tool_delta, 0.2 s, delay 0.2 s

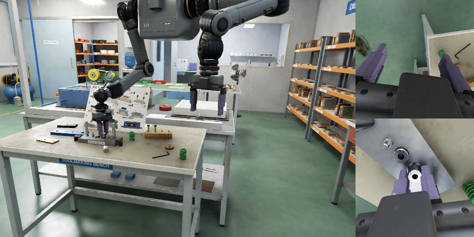R -398 409 1175, 1 100 -1, 66 0 75, 23. L 107 177 784, 0 100 0, -85 0 52, 94. Base. Camera 463, 1 26 97, 100 -2 0

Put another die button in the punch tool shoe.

R501500513500501500477 L500500500 B500500500
